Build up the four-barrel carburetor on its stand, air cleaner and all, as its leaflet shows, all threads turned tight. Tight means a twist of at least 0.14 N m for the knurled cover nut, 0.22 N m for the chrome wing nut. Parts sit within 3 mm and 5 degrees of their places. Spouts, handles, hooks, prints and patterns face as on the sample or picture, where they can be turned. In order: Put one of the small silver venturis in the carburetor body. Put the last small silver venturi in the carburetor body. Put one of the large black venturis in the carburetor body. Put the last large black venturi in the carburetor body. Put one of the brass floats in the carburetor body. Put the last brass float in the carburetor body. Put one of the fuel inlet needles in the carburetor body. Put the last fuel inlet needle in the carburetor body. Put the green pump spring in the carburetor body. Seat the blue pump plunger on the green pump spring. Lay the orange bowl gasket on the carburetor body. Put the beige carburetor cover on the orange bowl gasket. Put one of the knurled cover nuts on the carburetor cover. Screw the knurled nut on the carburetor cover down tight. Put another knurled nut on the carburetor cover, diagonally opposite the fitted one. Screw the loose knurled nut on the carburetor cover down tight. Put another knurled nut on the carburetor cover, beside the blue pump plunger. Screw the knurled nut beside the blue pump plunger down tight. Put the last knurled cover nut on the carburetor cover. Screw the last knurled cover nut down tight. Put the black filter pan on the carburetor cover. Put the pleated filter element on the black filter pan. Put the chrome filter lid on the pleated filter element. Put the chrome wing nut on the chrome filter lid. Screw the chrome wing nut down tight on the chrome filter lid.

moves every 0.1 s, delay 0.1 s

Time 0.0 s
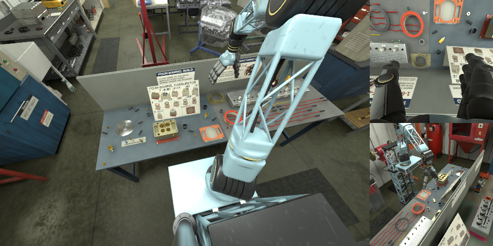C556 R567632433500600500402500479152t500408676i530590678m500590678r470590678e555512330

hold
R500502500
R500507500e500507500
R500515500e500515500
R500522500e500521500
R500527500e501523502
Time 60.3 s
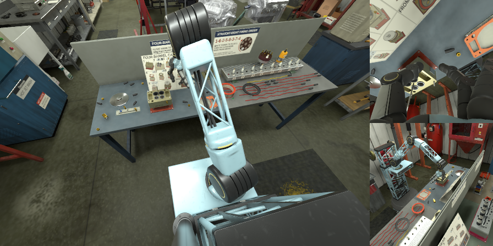C556 R486655454493599484585498448036t500469676i530624658m500528678r470622659e502541360

R548514524495500503500
R549515525496499503500
R548514524496499503500
R548513524495500503500
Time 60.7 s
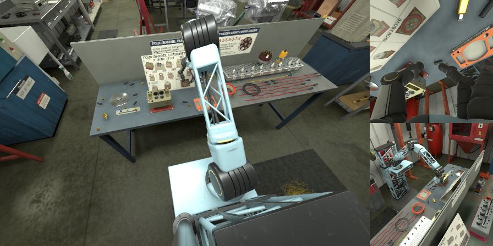C556 R509662465489597477586497449035t500469676i530623658m500528678r470622659e515554375

R549514524495500503500
R547516524496500503500
R544517522496500504500
R536517518496500503500
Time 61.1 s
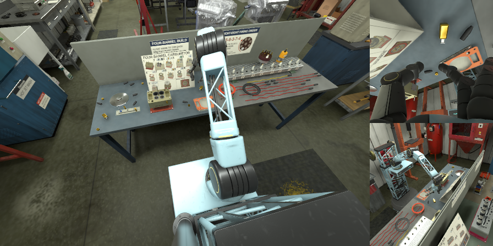C556 R526667473486594471586497450035t500469676i530623658m500528678r470622659e525565384

R528517514497500502500
R516514508
R508510503
R502506501
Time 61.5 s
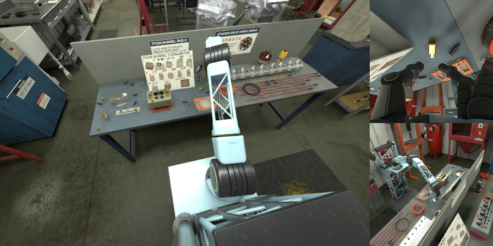C556 R538674479483593466586498450035t500469676i530623658m500528678r470622659e535580392

hold
hold
hold
R499505499500499500500
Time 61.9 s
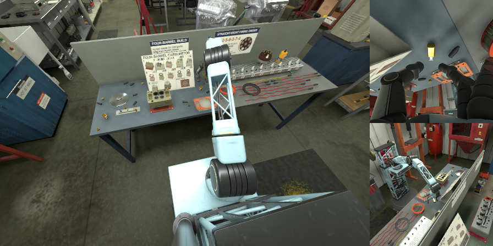C556 R538675479483593467586498450035t500469676i530623658m500528678r470622659e535580392

R499511499
R498521499500498500500
R498526500500497500500
R499528499500497500500
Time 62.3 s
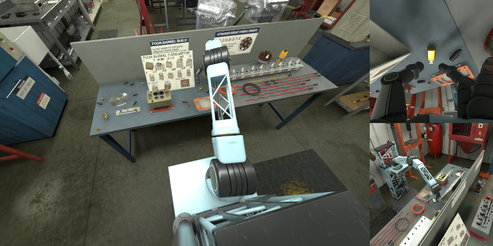C556 R537682479484593466588498452035t500469676i530623658m500528678r470622659e534583393

R500524500500497500500
R500516500
R500510500
R500504500
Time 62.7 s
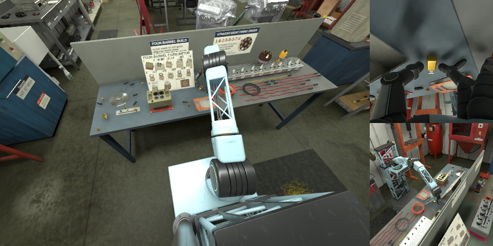C556 R537690479485592465589498455035t500469676i530623658m500528678r470622659e534588394

hold
hold
Rt500503500m500496500r500503498
Rt500505500m500494500
hold
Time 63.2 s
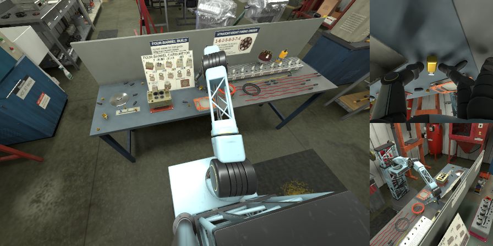C556 R537690479485593465589498455031t500471676i530623658m500525678r470623658e534588394

R500500500500499500500t500505500m500494499
Rt500505500m500494499
Rm500494500
Rt500502500i500501499m500496499r500499501
Rt500505498i500498502m500491496r500495505
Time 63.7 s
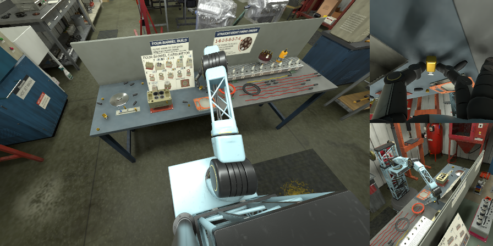C556 R537690479485593465590498456023t500475676i530623658m500521679r470624657e534588395

Rt500509497i500494505m500485494r500493506
Ri500491507r500493506
Rt500510497i500490508m500485495r500492506
Ri500493505r500492506
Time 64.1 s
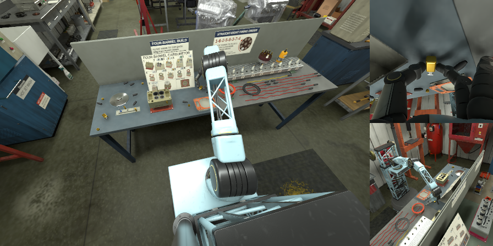C556 R537690479485593465590498456021t500475676i530614666m500520678r470618663e534588395

Ri500497502r500492506
Ri500498501r500492505
Ri500497502r500492505
R500498500i500496502r500493504
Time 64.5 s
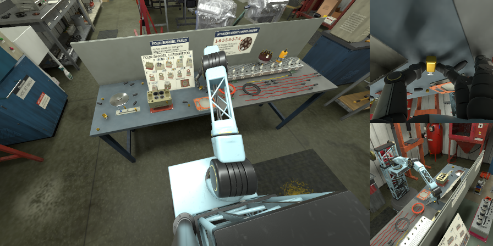C556 R537690479485593465590498455021t500476676i530609670m500520678r470608670e534588395

R500494500i500496503r500493504
R500488500500498500500
R500483500500493500500i500497502r500495503
R499477500500488500500i500502499r500496502
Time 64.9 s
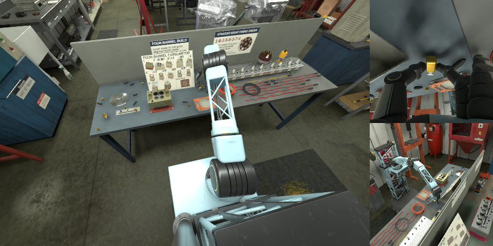C556 R537687479485593465590498457021t500476676i530605672m500520678r470601674e534587394

R498473499500484500500
R497471498500481500500
R495470498500480500500
R492471497500480500500r500498500
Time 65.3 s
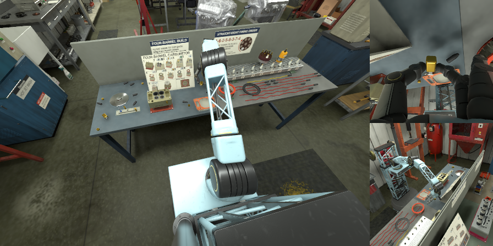C556 R537676479494593463598498480021t500476676i530606672m500520678r470598675e532583393

R490472495500480500500
R487473493500479500500
R486473493500480499500r500499501
R483475492500480499500
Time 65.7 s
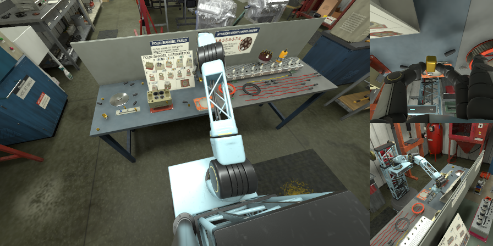C556 R533665477504593463600499508021t500476676i530606672m500520678r470595676e527576390

R480478490500480500500
R478480489500480500500
R478482488499480500500
R476485488499480500500
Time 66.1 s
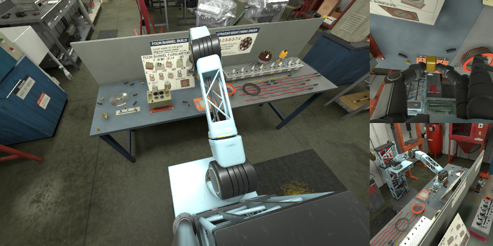C556 R524655472516593466592498539021t500476676i530606672m500520678r470595677e517565383

R476487487500480500500
R474488486500480500500
R473489486500480500500
R473491486500480499500
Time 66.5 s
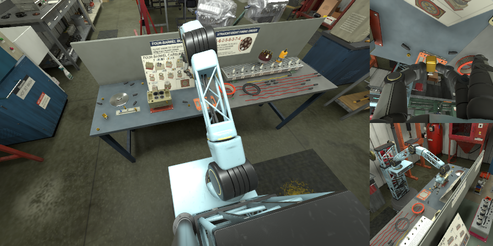C556 R515650468524593471579499561021t500476676i530606672m500520678r470595677e512558377

R474491485500480499500
R474490485500480500500
R474491486500480500500
R473492486500481500500
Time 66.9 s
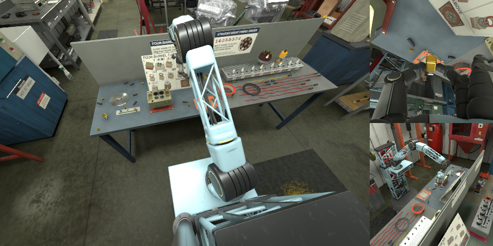C556 R504647462531593479559498581021t500476676i530606672m500520678r470595677e505550369

R473491486500481500500
R475491486500480500500
R474491485500480500500
R474491485500480500500
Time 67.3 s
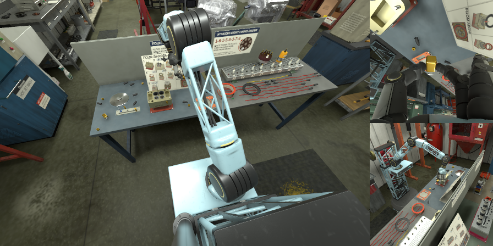C556 R494643457536593489534498594021t500476676i530606672m500520678r470595677e501542361

R474491485500480500500
R475491486500480501500
R474491486500481501500
R475491485500481500500
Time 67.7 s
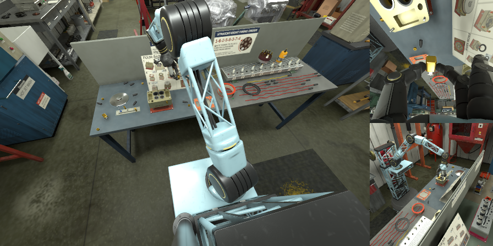C556 R482639451537593501503498600021t500476676i530606672m500520678r470595677e499534351

R474491485500480500500
R474491485500480500500
R475491486500480500500
R475492485500480500500
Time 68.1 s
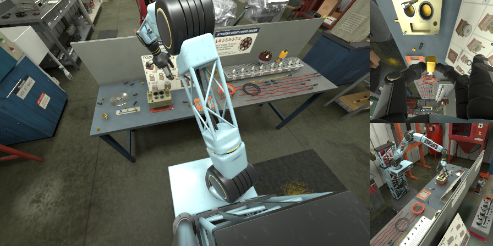C556 R471636445536593511474498597021t500476676i530606672m500520678r470595677e498528343

R475491486500480501500
R475491485500480501500
R475491486500480500500
R474492485500480500500
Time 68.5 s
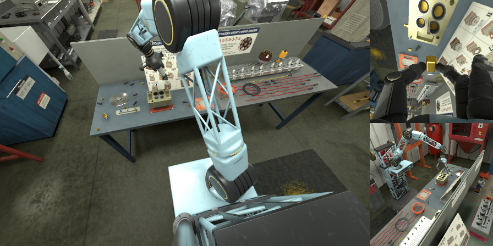C556 R460633439531593521448498585021t500476676i530606672m500520678r470595677e499523336

R475492486500481500500
R475493486500481501500
R475494486500480501500
R475498485500480500500
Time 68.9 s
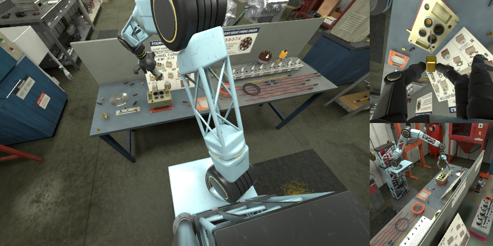C556 R451630435525593528429498570021t500476676i530606672m500520678r470595677e500521332

R475501485500480500500
R475506486500480500500
R477511487500480501500
R480517489500480501500
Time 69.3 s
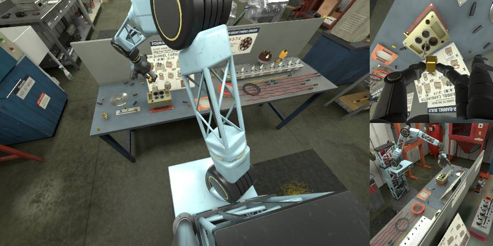C556 R439632428515593534410498544021t500476676i530606672m500520678r470595677e501518329

R484521491500480500500
R488525493500480500500
R493528495500480501500
R496529497500480501500
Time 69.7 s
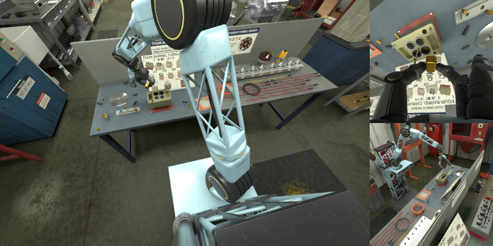C556 R434640426506593537402499520021t500476676i530606672m500520678r470595677e501519329

R499529498500480501500
R499529498500480500500
R501528500500480500500
R501524500500483501500
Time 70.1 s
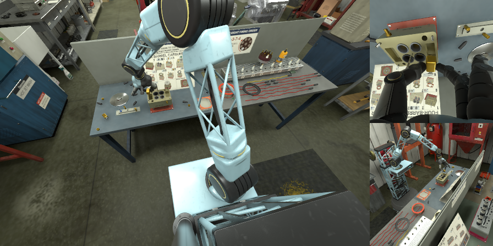C556 R433652425496593537400499492021t500476676i530606672m500520678r470595677e503520334

R502520500500489501500
R501514500500494501500
R500509500500497500500
R501505500
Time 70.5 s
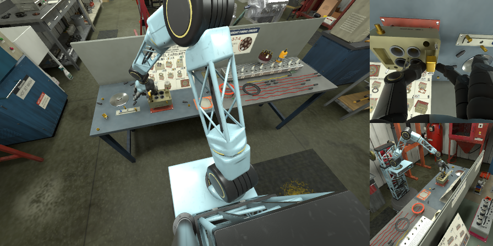C556 R433660425490593536403498477021t500476676i530606672m500520678r470595677e505522338

hold
hold
hold
hold
hold
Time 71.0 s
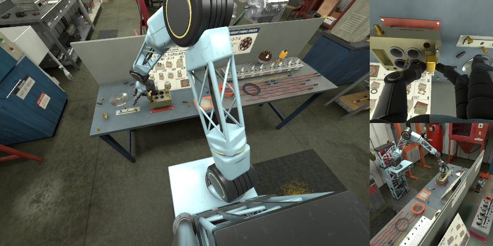C556 R433661425490593536403498477021t500476676i530606672m500520678r470595677e505523339

R502500501
hold
hold
Rt500510496m500486495
hold
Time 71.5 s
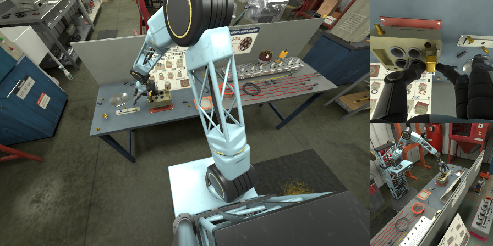C556 R434661425490593536403498477021t500476676i530606672m500520678r470595677e505523339

hold
R500502499501501500500
R499504499
R498505499501501500500
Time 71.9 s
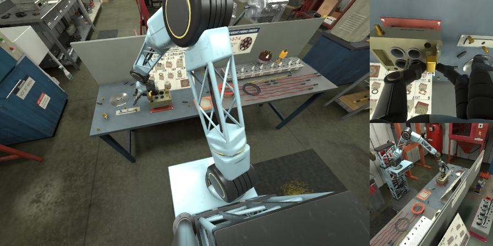C556 R433662425490592537403498478020t500476675i530606672m500520678r470595677e504523339

R500505500
R501505499
R501505499
R500504500
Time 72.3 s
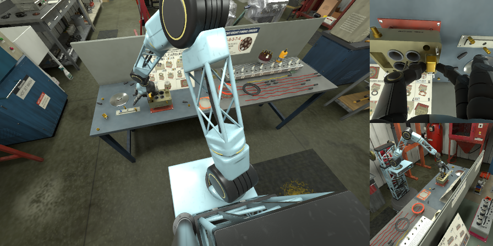C556 R433664425490592537402499478020t500476675i530606672m500520678r470595677e503523339

hold
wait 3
Rt500508497m500488496
Rt500503499i500501500m500495499
Rt500499500m500501500
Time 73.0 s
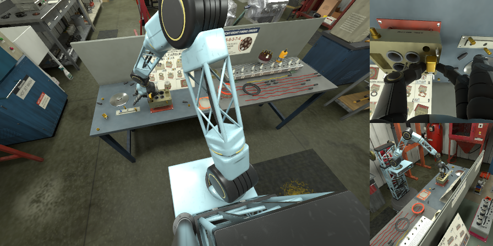C556 R433664425490592537402499478021t500476675i530606672m500520678r470595677e502524339

hold
Rt500499500i500501500
Rt500499500m500500499
Rt500497500i500499501m500502500
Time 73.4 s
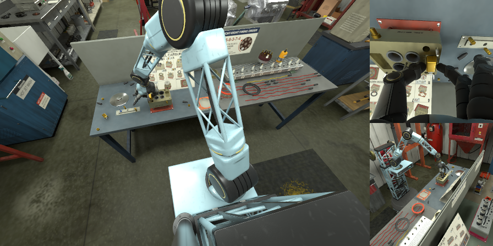C556 R433664425490592537402499478024t500475675i530607671m500522679r470595677e502524339

Rt500497500
Rm500502500
Rt500499500i500509494m500502500r500514493
Ri500512492r500520488
